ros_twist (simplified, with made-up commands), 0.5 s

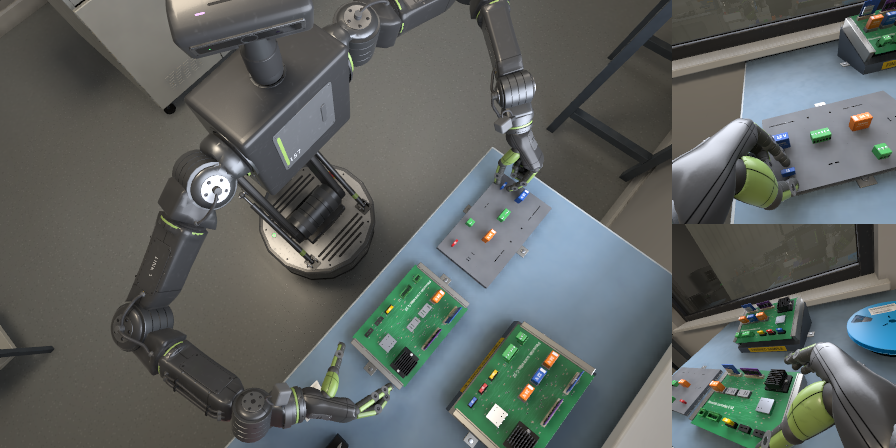R 498 -281 104, -2 85 -53, 100 3 1, 96, tips 15 -12 123, 21 106 124, 4 106 125, -13 107 122, -28 104 102. L 486 265 30, 6 -44 -90, -99 -11 -1, 7, tips 15 -31 125, 16 -62 125, 6 -44 74, -10 -40 66, -21 -39 59. Base. Camera 433 -226 842, -23 17 -96, 74 67 -6

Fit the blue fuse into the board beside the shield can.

right_twist: {linear: {x: 0.000, y: 0.000, z: 0.000}, angular: {x: 0.00, y: 0.00, z: 0.00}}
right_gripper: {position: 0.096}
right_thumb: {thumb_x: 0.000, thumb_y: 0.000, thumb_z: 0.000}
right_index: {index_x: 0.000, index_y: 0.000, index_z: 0.000}
right_middle: {middle_x: 0.000, middle_y: 0.000, middle_z: 0.000}
right_ring: {ring_x: 0.000, ring_y: 0.000, ring_z: 0.000}
right_little: {little_x: 0.000, little_y: 0.000, little_z: 0.000}
left_twist: {linear: {x: 0.004, y: -0.003, z: 0.000}, angular: {x: 0.00, y: 0.00, z: 0.00}}
left_gripper: {position: 0.000}
left_thumb: {thumb_x: 0.000, thumb_y: -0.013, thumb_z: 0.000}
left_index: {index_x: 0.002, index_y: 0.016, index_z: 0.001}
left_middle: {middle_x: 0.000, middle_y: 0.000, middle_z: 0.000}
left_ring: {ring_x: 0.000, ring_y: 0.000, ring_z: 0.000}
left_little: {little_x: 0.000, little_y: 0.000, little_z: 0.000}
cmd_vel: {linear: {x: 0.000, y: 0.000}, angular: {z: 0.000}}
